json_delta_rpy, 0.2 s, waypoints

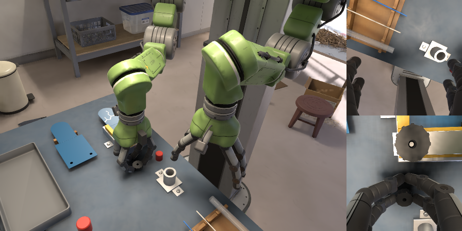R 411 5 842, 0 -1 -100, -99 15 0, 0, tips 18 -5 146, 18 8 146, -18 19 146, -18 -20 146. L 360 198 943, 0 0 -100, 23 -97 0, 126, tips 18 74 147, 18 -74 147, -18 -74 147, -18 74 147. Base. Camera 705 375 1377, -60 -50 -62, -67 74 5

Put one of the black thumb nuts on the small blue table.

{"right": {"position": {"x": 0.7, "y": 0.2, "z": -4.5}, "rotation": {"roll": 0.1, "pitch": -0.1, "yaw": 0.1}, "thumb": {"thumb_x": 0.0, "thumb_y": 2.9, "thumb_z": -1.3}, "index": {"index_x": 0.0, "index_y": -3.6, "index_z": -1.4}, "middle": {"middle_x": 0.0, "middle_y": -4.5, "middle_z": -1.2}, "ring": {"ring_x": 0.0, "ring_y": 3.9, "ring_z": -1.1}}, "left": {"position": {"x": 0.3, "y": 0.1, "z": -0.2}}}
